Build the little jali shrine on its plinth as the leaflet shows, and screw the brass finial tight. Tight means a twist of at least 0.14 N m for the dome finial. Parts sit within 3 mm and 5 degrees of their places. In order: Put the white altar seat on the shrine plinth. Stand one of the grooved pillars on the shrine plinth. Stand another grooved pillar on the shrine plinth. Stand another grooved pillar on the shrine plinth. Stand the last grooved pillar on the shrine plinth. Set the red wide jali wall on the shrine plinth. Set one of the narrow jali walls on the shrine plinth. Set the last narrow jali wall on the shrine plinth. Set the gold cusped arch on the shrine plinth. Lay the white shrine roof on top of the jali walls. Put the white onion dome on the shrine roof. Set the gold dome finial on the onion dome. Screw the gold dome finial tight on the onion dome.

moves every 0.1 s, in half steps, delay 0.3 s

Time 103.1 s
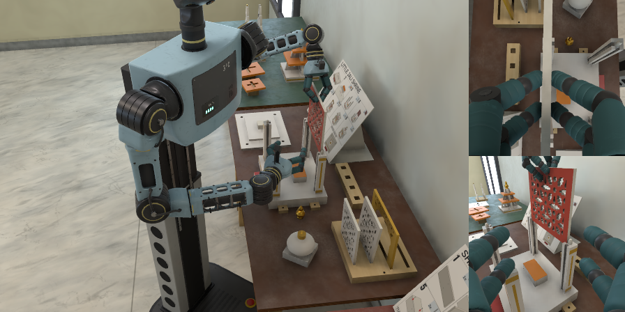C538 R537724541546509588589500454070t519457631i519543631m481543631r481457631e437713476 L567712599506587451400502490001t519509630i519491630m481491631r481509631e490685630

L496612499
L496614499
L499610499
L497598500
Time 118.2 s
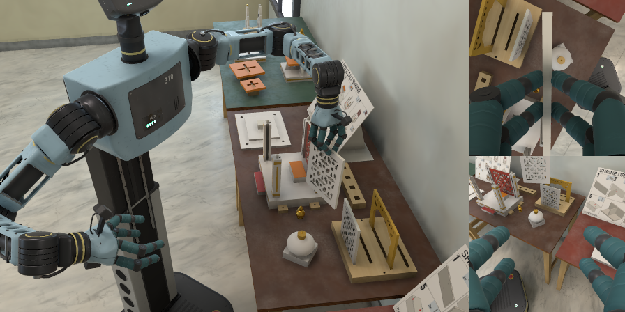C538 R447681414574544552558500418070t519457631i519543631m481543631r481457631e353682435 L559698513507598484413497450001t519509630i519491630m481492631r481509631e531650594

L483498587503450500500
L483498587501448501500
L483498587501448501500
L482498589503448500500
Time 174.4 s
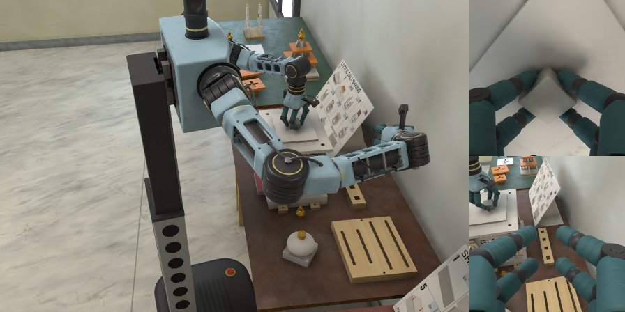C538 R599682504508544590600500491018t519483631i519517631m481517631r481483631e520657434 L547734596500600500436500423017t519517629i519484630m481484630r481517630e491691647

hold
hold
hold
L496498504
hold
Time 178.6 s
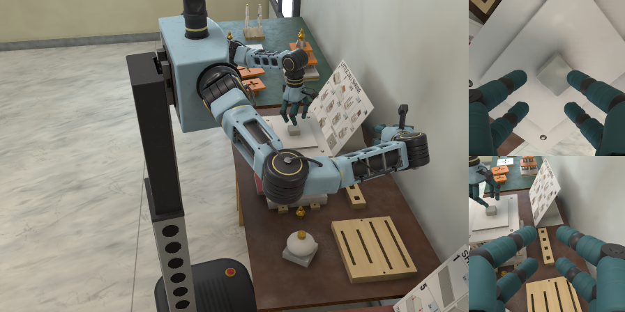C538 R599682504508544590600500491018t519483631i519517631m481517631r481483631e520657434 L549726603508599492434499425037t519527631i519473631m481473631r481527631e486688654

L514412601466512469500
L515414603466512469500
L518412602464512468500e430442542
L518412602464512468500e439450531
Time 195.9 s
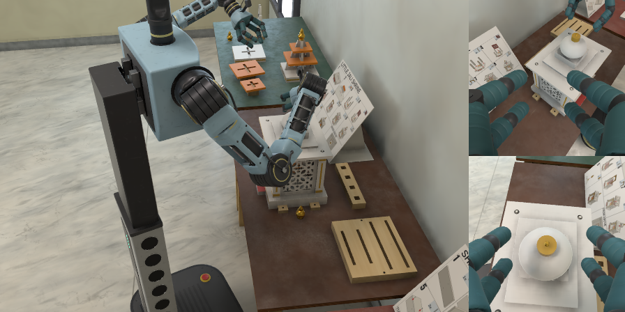C538 R548708589490570570598494520068t519460631i519544631m481543631r481456631e518699489 L517680660558557442429500429037t519527631i519473631m481473631r481527631e419672660

R504500433481456480500t500505500i500489500m500495500r500506500
R504500433482456481500t500502500i500494500m500495500r500506500
R504502433481456480500i500497499m500497499r500504499
R505506432481456480500t500507498i500490497m500488497r500512497
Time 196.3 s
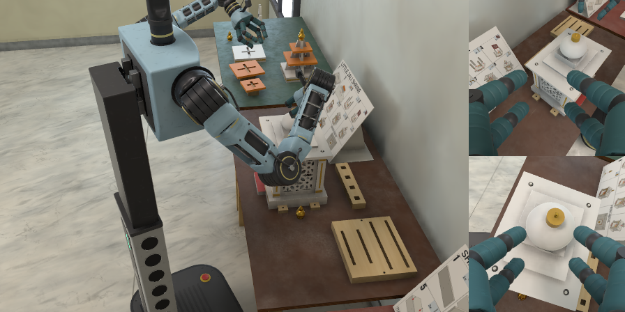C538 R549707578483579558588485546040t519474631i519530632m481528631r481471631e524694484 L517680659558557442429500429037t519527631i519473631m481473631r481527631e419672660

R504518433481454480500t500503500i500494499m500496499r500504499
R504532433481454480500t500499500i500500501m500500501r500500501
R504550433481456480500i500503501m500504501r500496501
R504564433481456480500
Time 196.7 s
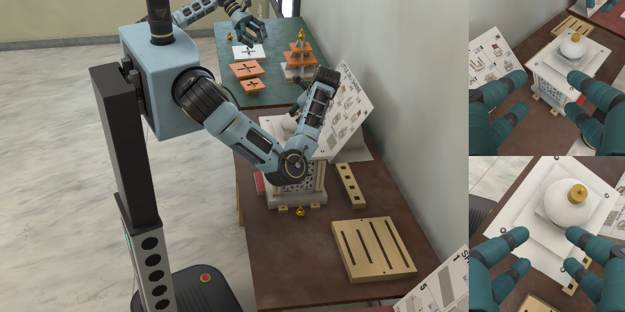C538 R550707567480587545572482567028t519478630i519522630m481521630r481479630e527690479 L517680659558557442429500429037t519527631i519473631m481473631r481527631e419672660

R504578433481456480500
R504584433483456480500i500501500
R502588432483458480500
R501590433482458478500
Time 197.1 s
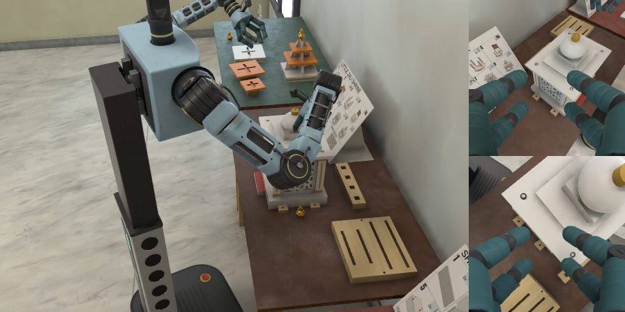C538 R551716556481593531551483584031t519476631i519523631m481524631r481476631e527688474 L517680659558558442429500429037t519527631i519473631m481473631r481527631e419672660

R501592433481458480500
R502592435482458478500
R502594435482458478500
R503598440482458478500
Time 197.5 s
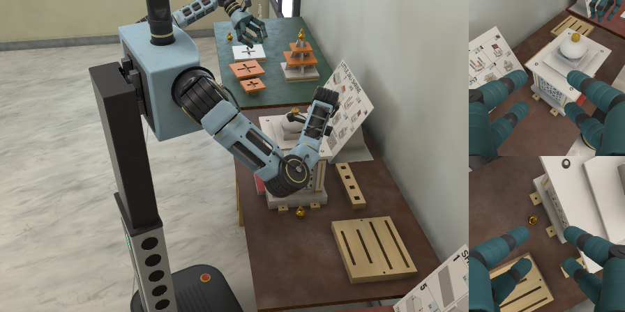C538 R551731546486598517527487595032t519476631i519524631m481524631r481476631e525688467 L517680659558558442429500429037t519527631i519473631m481473631r481527631e419672660

R499612459484462482500
R496624483486470485500
R496632513492482490500
R493632537497490494500
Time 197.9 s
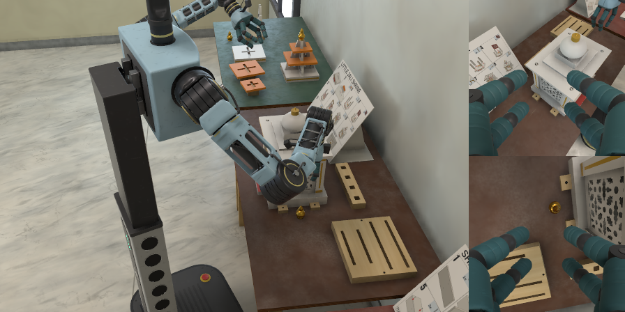C538 R552744536494600507505494600032t519476631i519524631m481524631r481476631e523688463 L517680659558558442429500429037t519527631i519473631m481473631r481527631e419672660

R493622553
R492610560
R492590557
R493570550
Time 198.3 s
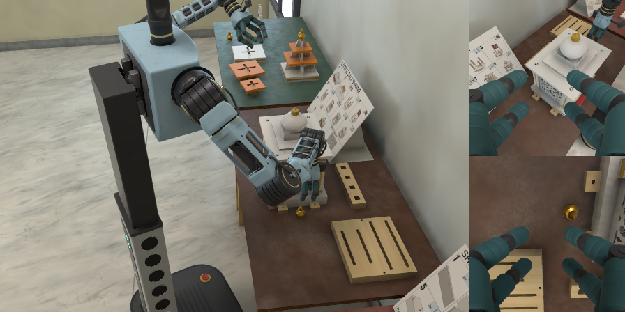C538 R552768537499600500491500600032t519476631i519524631m481524631r481476631e520695472 L517680659558558442429500429037t519527631i519473631m481473631r481527631e419672660

R495542533
hold
R497506506
hold
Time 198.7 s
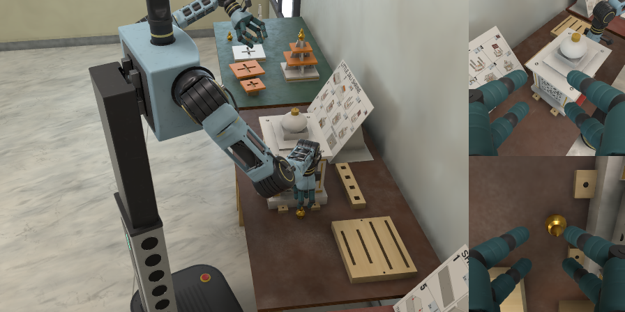C538 R551783546499600500490500600032t519476631i519524631m481524631r481476631e518699484 L517680660558558442429500429037t519527631i519473631m481473631r481527631e419672660

hold
hold
hold
hold
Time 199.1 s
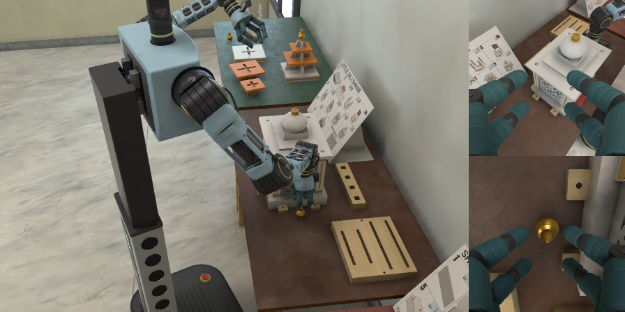C538 R551785548500600500491500600032t519476631i519524631m481524631r481476631e518700485 L517680659558558442429500429037t519527631i519473631m481473631r481527631e419672660

R500498500
hold
R500500500
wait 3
R497518497500500497500
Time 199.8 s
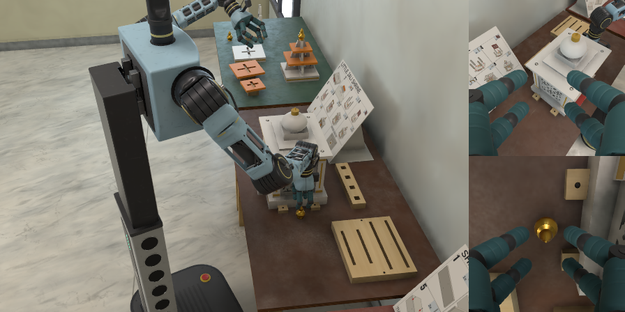C538 R551785548500600500491500600032t519476631i519524631m481524631r481476631e518700485 L517680659558558442429500429037t519527631i519473631m481473631r481527631e419672660

R497536494
R497552494
R497554494
R497552497
R498546496
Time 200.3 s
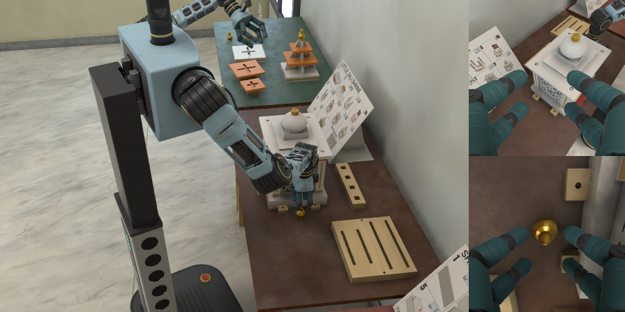C538 R551787548501600500491500600032t519476631i519524631m481524631r481476631e517700487 L517680659558558442429500429037t519527631i519473631m481473631r481527631e419672660

R500534497
R499520499
R500510497
hold
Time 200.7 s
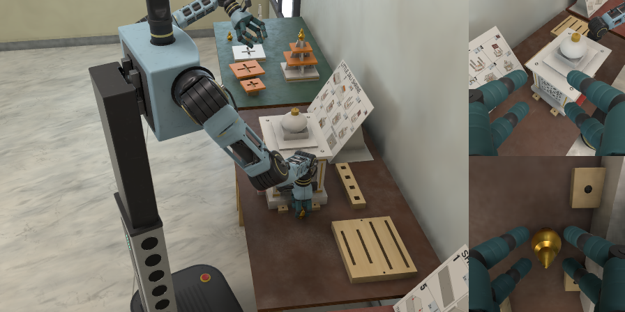C538 R551797548501600500491500600032t519476631i519524631m481524631r481476631e515702493 L517680659558558442429500429037t519527631i519473631m481473631r481527631e419672660

hold
Rt500505500i500494500m500495500r500505500
Ri500496500m500496500r500504500
Rt500503500i500493499m500494499r500506499
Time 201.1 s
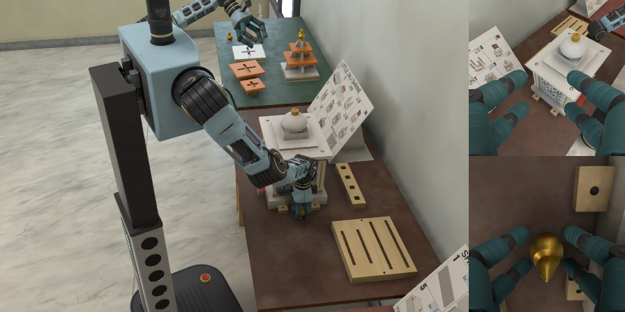C538 R551799548501600500491500600032t519476631i519524631m481524631r481476631e515702494 L517680659558558442429500429037t519527631i519473631m481473631r481527631e419672660

Rt500503500i500496500m500496500r500504500
Rt500504500i500495500m500496500r500504500
Rm500497501r500504501
Rt500504500i500496500m500496500r500504500
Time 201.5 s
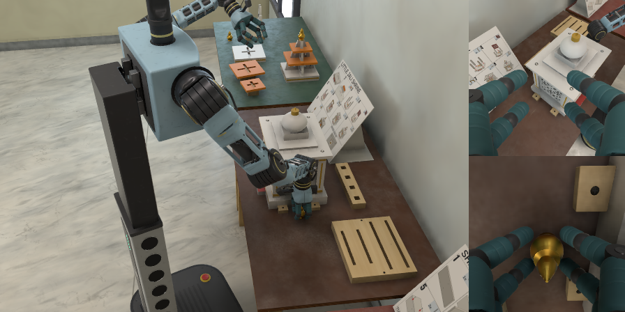C538 R551799548501600500491500600023t519480631i519519631m481520630r481480631e515702494 L517680659558558442429500429037t519527631i519473631m481473631r481527631e419672660

Rt500502500i500499500m500498500r500502500
Rt500502499i500495498m500496498r500504498
Ri500495498m500496498r500504498
Rt500503499i500493498m500495498r500505498
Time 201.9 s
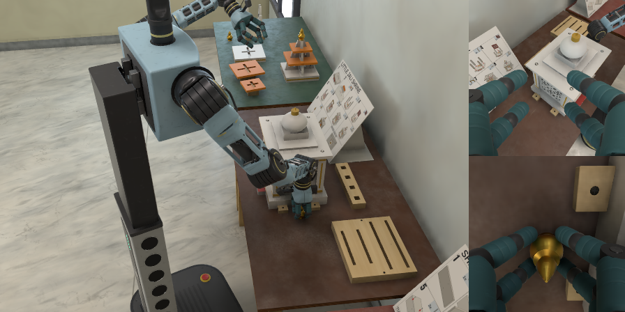C538 R551799548501600500491500600015t519484631i519515631m481516631r481484631e515702494 L517680659558558442429500429037t519527631i519473631m481473631r481527631e419672660

Ri500495499
Rm500497500
hold
Rr500505499
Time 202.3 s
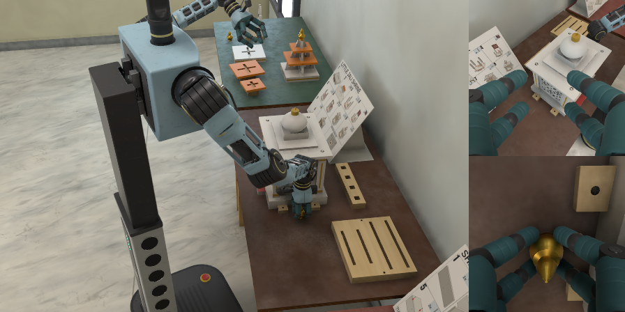C538 R551799548501600500491500600012t519485630i519513630m481513630r481486630e515702494 L517680659558558442429500429037t519527631i519473631m481473631r481527631e419672660

Ri500495498m500497499
hold
R498488496
R498470496
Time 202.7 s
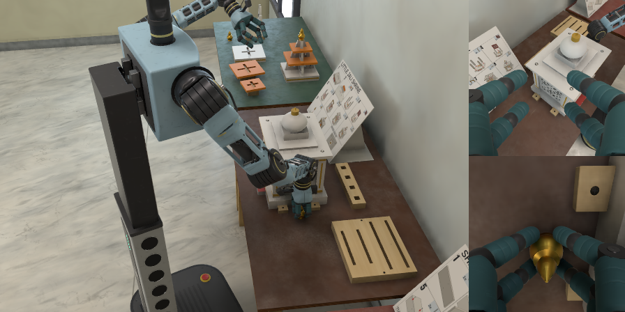C538 R551799548501600500491500600012t519486630i519514631m481513630r481486630e515702494 L517680659558558442429500429037t519527631i519473631m481473631r481527631e419672660

R498448490
R499432486
R499414477t500503499i500494498m500496499r500506498
R501394472t500504499i500493497m500495498r500507497
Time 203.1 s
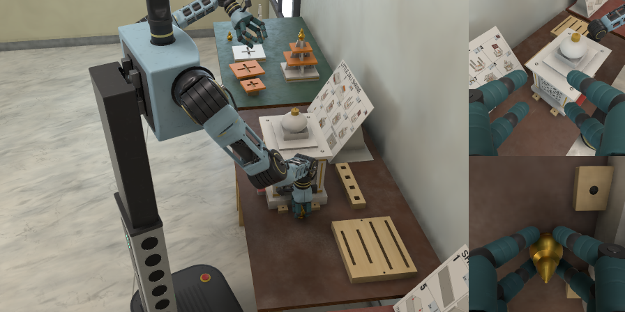C538 R551797548501600500491500600012t519486630i519513631m481513630r481486631e515702492 L517680660558558442429500429037t519527631i519473631m481473631r481527631e419672660

R501376472
R500366479
R499360486e529462453
R500358492i500493498
